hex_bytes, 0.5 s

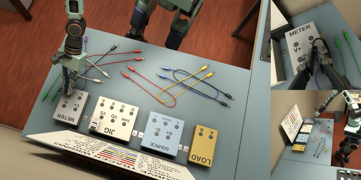R -297 884 280, -29 76 -58, -90 0 44, 11. Base. Camera 1772, -1 95 30, 100 1 0

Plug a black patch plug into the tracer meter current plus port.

7F68048047F7802800FFF800800800
